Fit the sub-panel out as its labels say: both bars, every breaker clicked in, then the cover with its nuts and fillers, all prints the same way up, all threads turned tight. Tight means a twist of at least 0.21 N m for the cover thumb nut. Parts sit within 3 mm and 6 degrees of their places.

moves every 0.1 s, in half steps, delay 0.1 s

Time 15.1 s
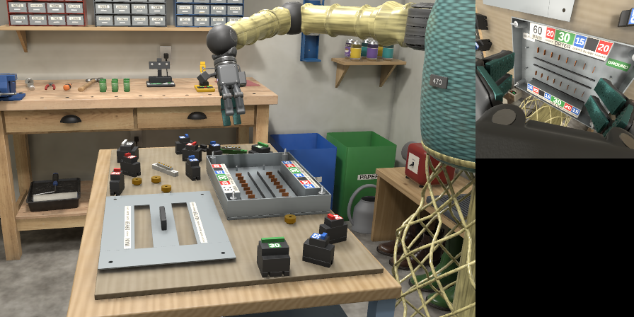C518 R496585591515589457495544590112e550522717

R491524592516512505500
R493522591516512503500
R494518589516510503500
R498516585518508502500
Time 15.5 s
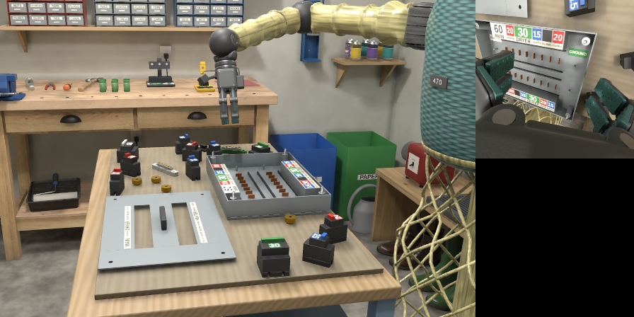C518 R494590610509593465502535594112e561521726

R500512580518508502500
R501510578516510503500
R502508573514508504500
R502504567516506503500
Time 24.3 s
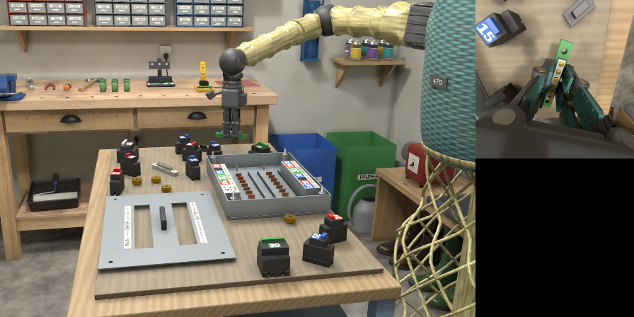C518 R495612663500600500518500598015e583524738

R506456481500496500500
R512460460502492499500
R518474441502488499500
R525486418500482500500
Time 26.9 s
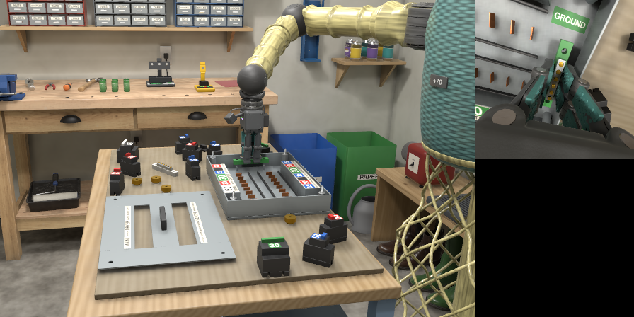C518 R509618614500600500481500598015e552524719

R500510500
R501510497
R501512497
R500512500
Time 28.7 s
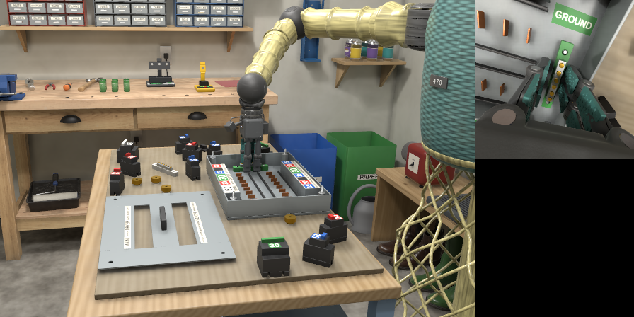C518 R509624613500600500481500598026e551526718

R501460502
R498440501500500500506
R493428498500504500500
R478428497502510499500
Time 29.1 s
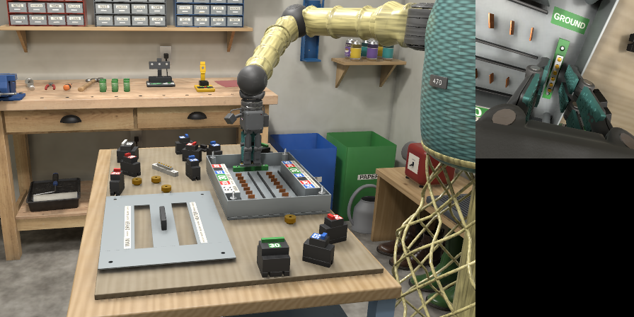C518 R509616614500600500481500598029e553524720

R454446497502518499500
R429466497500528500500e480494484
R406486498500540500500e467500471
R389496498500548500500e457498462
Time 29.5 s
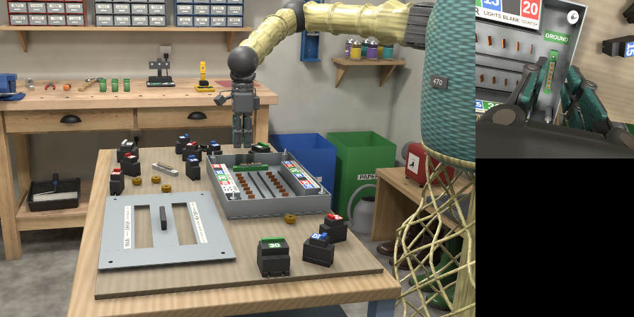C518 R502605614500600501491499600032e551520718

R380500497500552500500e450498454
R377500498501554502500e452498453
R375500498501554504500e451498449
R379502499501552502500e449502443
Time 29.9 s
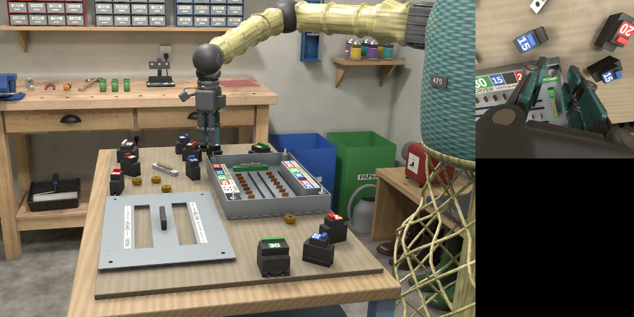C518 R475604613501600500532500595032e541520709

R387500496501548502500e454500446
R405502494501540504500e460504450
R431506496501530504500
R457510498501520502500
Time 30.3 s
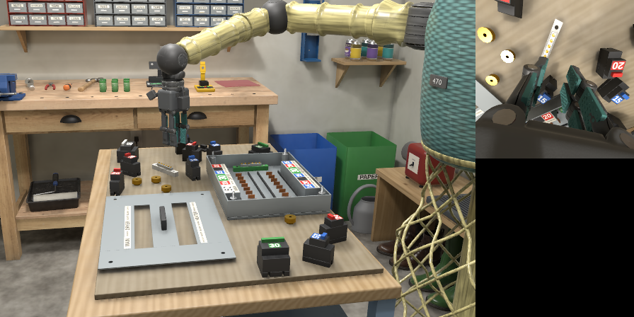C518 R451604613501600500562499578032e531520697

R479514501501510502500
R491514499
R498510501
R502502499
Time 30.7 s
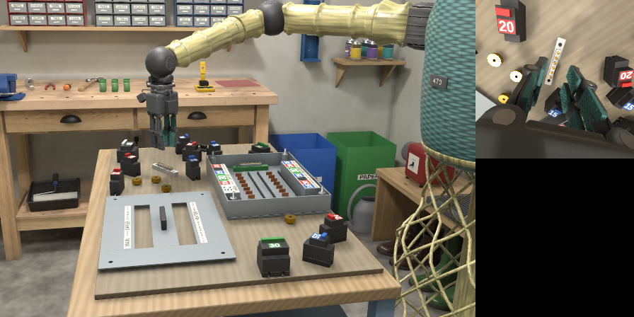C518 R445607613501600500570499572032e528521693

hold
hold
R502504499
R502508499498502501500
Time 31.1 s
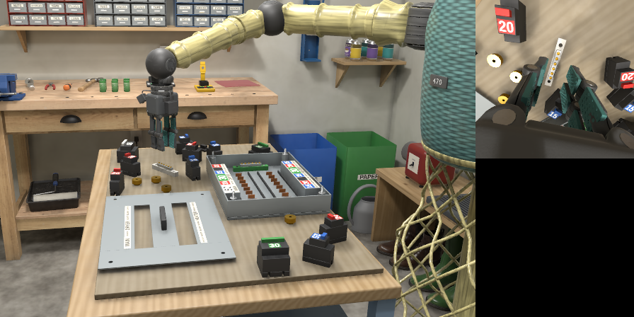C518 R445607613500600501569499572032e528521693

R504522499
R503536497499500503500
R503552497
R501556497e496528493
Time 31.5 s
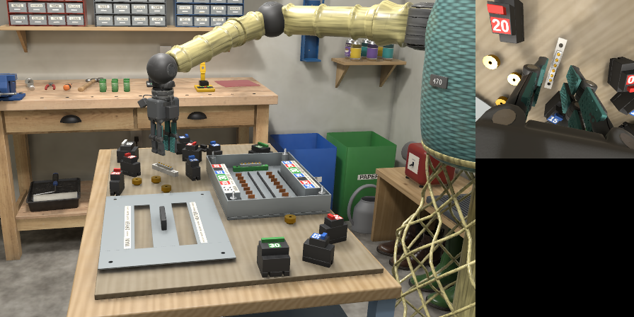C518 R445612613500600500570501572032e528523693

R500552500
R500542500500500500500
R499524498
R503512497
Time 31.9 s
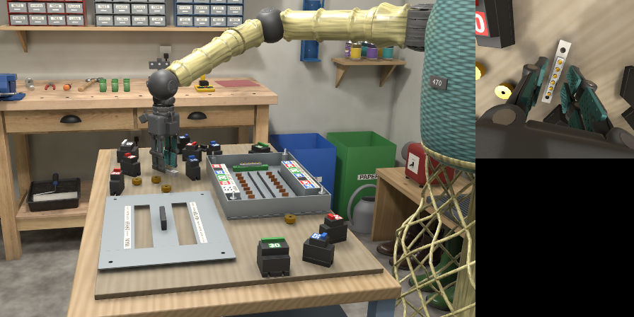C518 R445622613499600500570501572032e527527692

R503504497
R501502497
hold
R500498500500500500468
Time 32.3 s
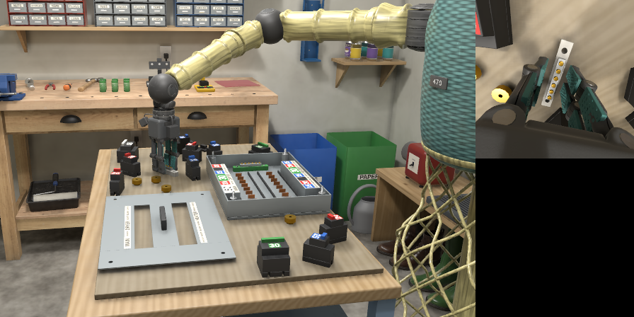C518 R445625613499600500570501572032e527528691

R502498499
hold
hold
hold
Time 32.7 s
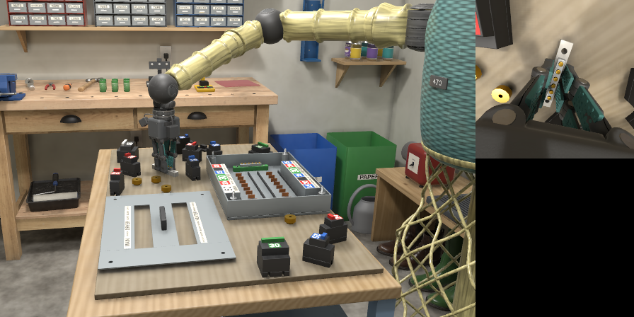C518 R445625613499600499570501572015e527528691

hold
R499496498
R499492498
R500478500
R502462499
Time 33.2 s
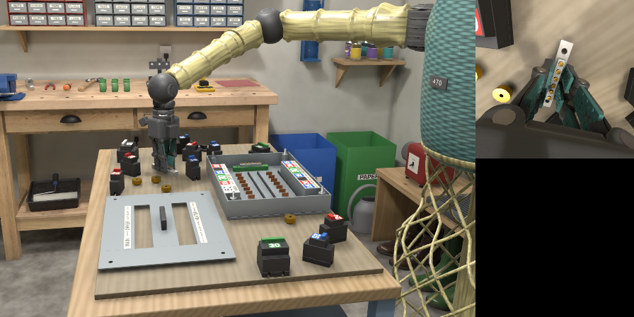C518 R445625613499600499570501572015e527528691

R502448499e505486509
R501444497e504486507
R500456500e504488507
R500472500
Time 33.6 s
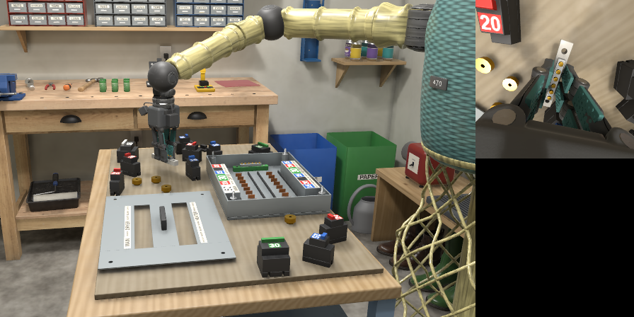C518 R445615613499600499570501572015e528524693

R502490499
hold
R500498500
hold
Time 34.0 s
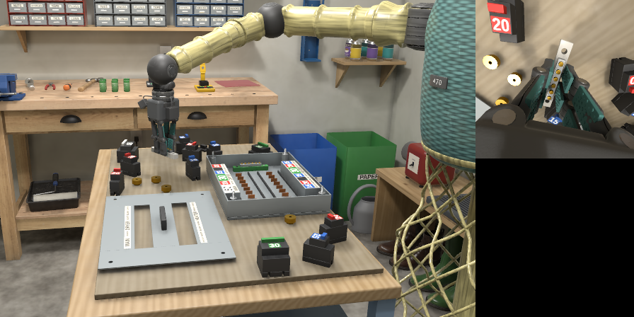C518 R445611613499600499570501572015e528523694

hold
R502490499
R503480497
R509464489500496500500
R521456480502492499500
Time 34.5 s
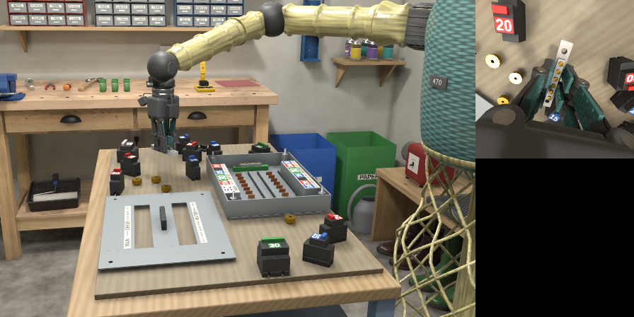C518 R445609612499600499570501572015e529522694

R540462463502486499500e504490505
R560478446500480500500
R578494431500474500500
R589496419500470500500e492496488
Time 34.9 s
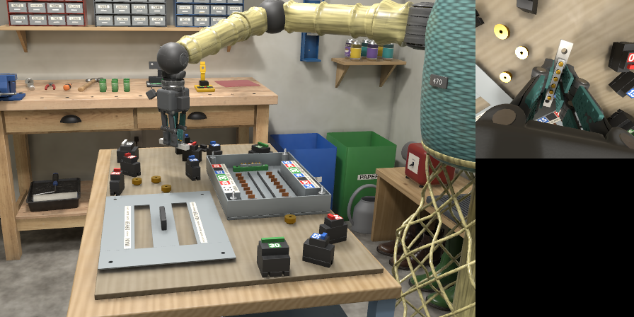C518 R455602604499600500560501580015e529519695

R597498412499466498500e487498481
R599498411499466498500e483502474
R599498411499466498500e481500470
R599500411499464498500e474498462
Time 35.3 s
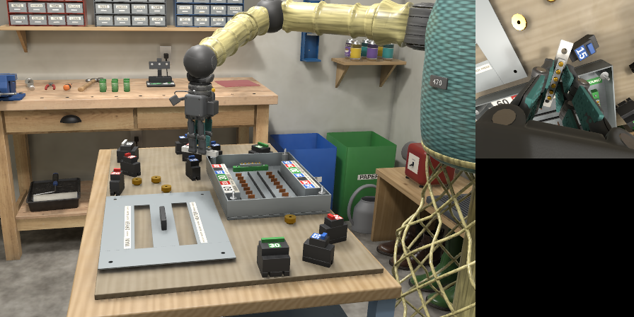C518 R473602587499600500542500591015e527519691

R599500411501464497500e472498457
R598498409500466500500e467496448
R600502411500466500500e468500443
R595496413499466498500e467498433
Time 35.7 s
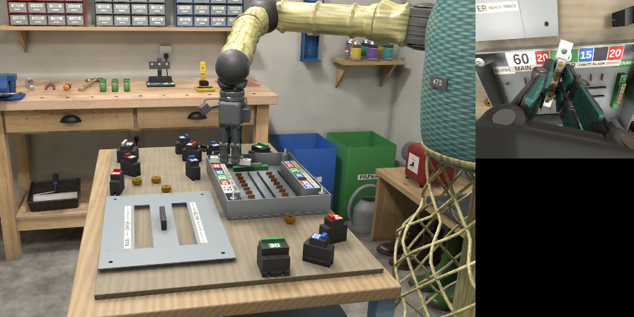C518 R496602566499600500514500599015e521518682

R595502414499466498500e466502425
R586498418500470500500e468500424
R573500430500474500500e472500436
R558508448499480498500e480506448
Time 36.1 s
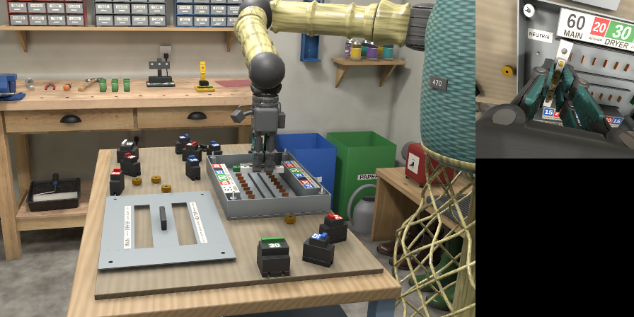C518 R516603548498600501490499599015e514518666

R534524469497488499500e488510466
R518550485e493528479
R504558494500498500500
R502560499500498500500e498536494
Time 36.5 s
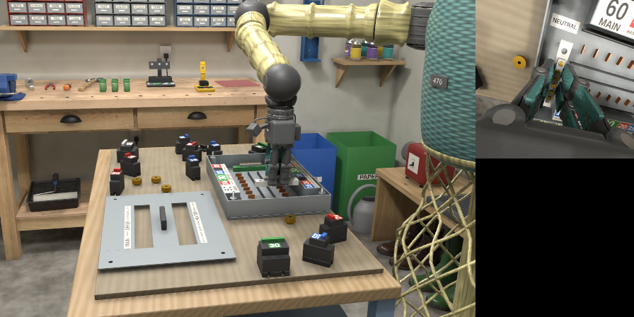C518 R523609542499600500482500598015e511521658

R500544500
R503524501
R500508500
R500502500
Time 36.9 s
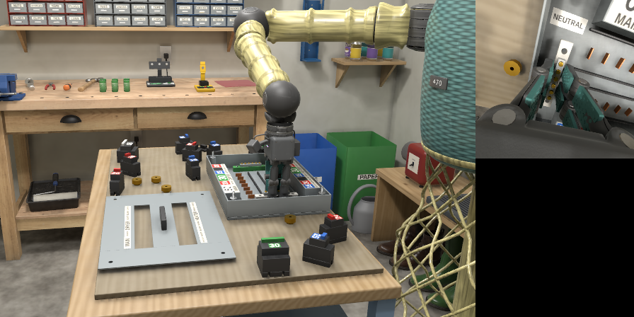C518 R523618542499600500481500598015e510526656

hold
hold
hold
R501500497
R502500495
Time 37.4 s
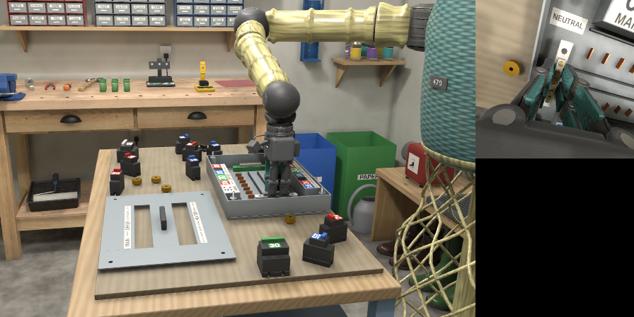C518 R523618542499600500481500598015e510526656

R502504495
R501508497
R500512500
R500510500
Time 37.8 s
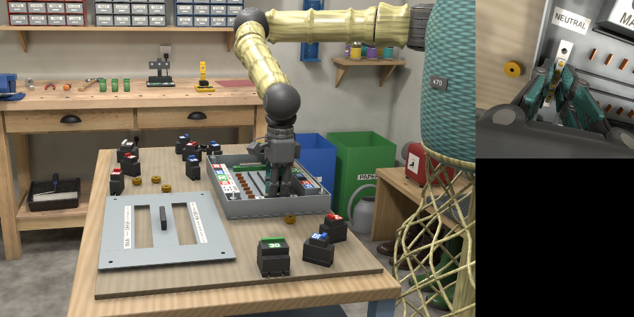C518 R523619541499600500481500598015e510527655

R501510497
R501510497
R500512500
R500510500
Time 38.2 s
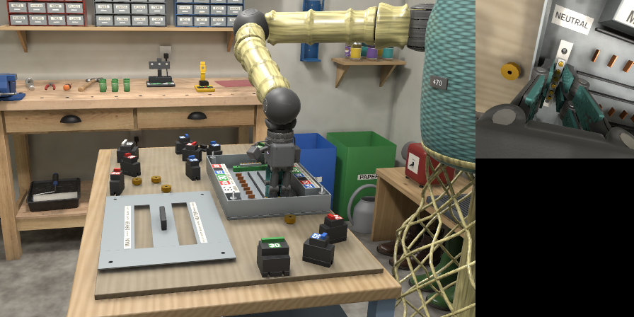C518 R523622541499600500481500598015e510528655

R500508500
R502506499e501512504
R502504499e501510504
hold
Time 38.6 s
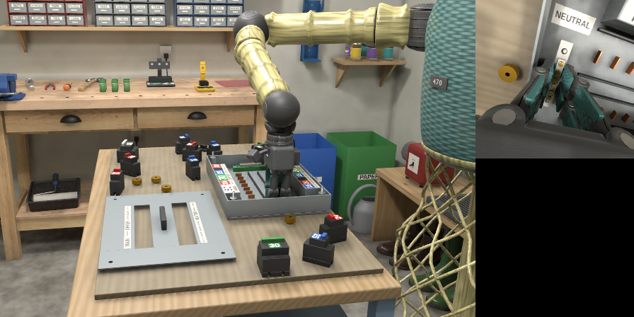C518 R523623541499600500481500598015e510529655

hold
hold
R500500500500500500500
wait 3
R501500497500500500511
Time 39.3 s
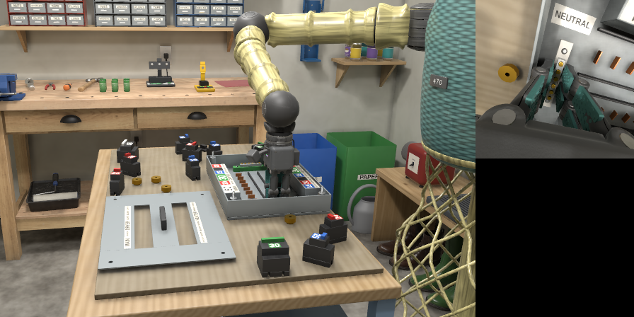C518 R523623541500600500482500598015e510530655

hold
R500500500
hold
R501498497
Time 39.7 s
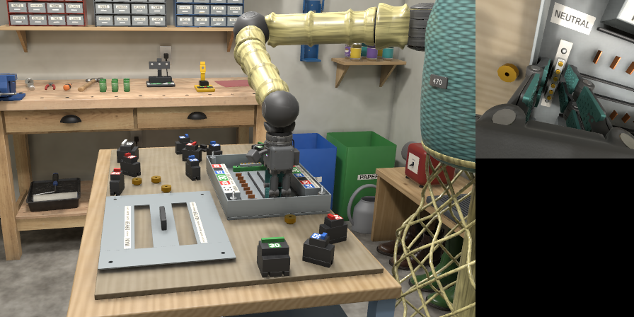C518 R523623542500600500482500598026e510530655

R502492499501500502500
R502478499
R499454498
R498436494500500500522e501470508
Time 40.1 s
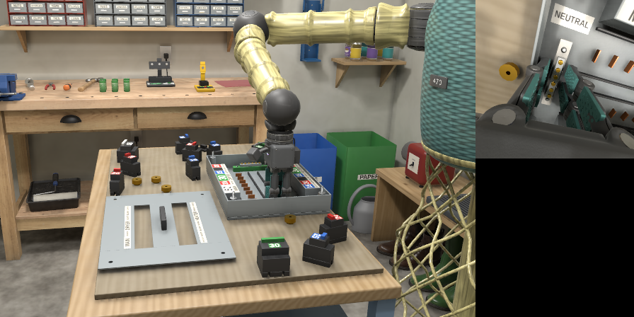C518 R523621541499600500481500598026e510528655

R498426488e498468501
R498434471e494466477
R495450442500502500500e486476448
R492472414e480488418
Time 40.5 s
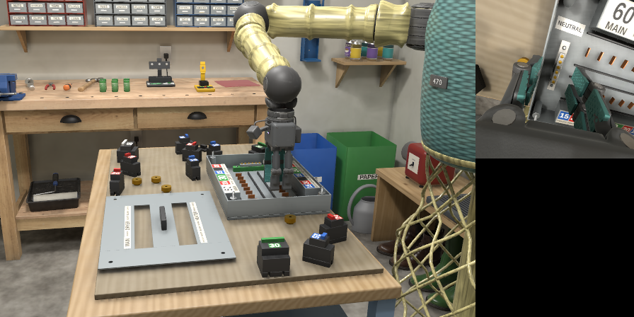C518 R522609540499600499481500598049e510521654

R488490390502502499500e478500393
R487500376502502499500e481508376
R488502371500504500500e487510376
R485496370e493506375
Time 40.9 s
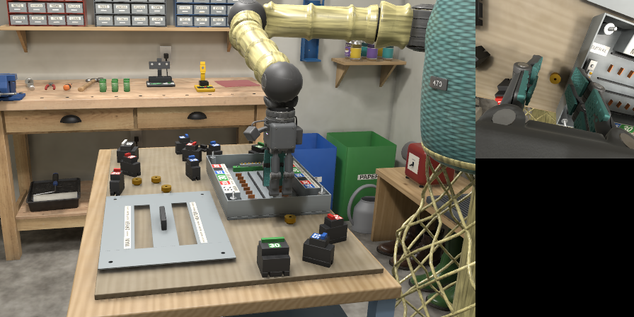C518 R520604517500600501483499599048e505521632

R489502369498502501500e500512375
R488502373498502501500e507510379
R486500380498502501500e510508389
R488500398
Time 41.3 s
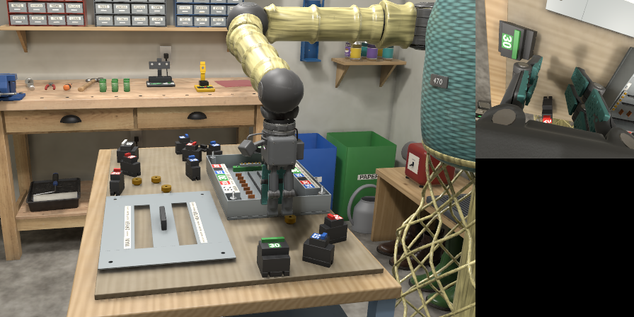C518 R517603488500600501485500599048e505522605

R494506426498502501500
R495512453
R495518479
R496518493e501520497
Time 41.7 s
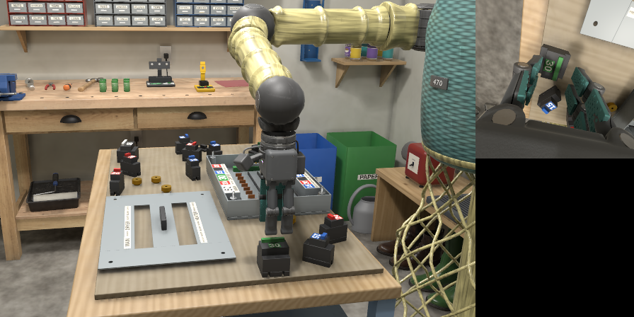C518 R516605471501600500486500599048e508523588

Re499518504
hold
hold
hold
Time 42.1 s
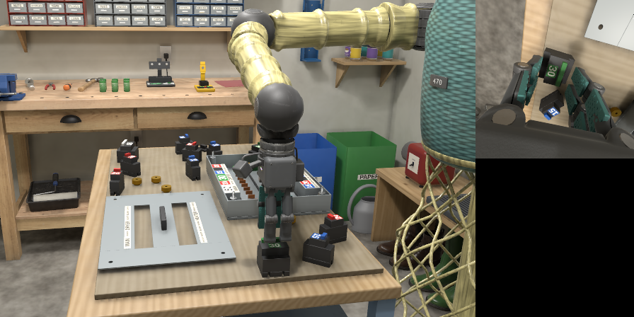C518 R515607470500600500486500599049e508526588

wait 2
R500500500
R500502500
hold
R500500500
